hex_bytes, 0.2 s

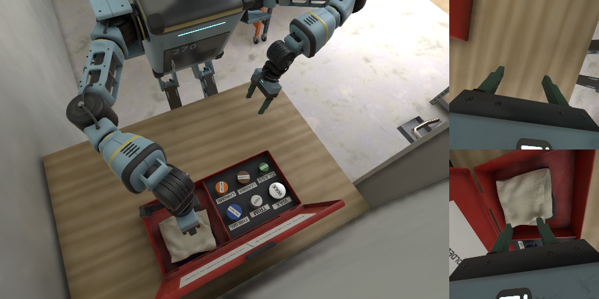R -69 739 134, 9 98 -16, -44 19 88, 50. L 154 771 591, -27 94 -22, -47 7 88, 80. Base. Camera 1690, 4 89 45, 100 -5 0

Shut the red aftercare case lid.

7CD7F57B584A80D74C7EF80080080080080080046E800800800
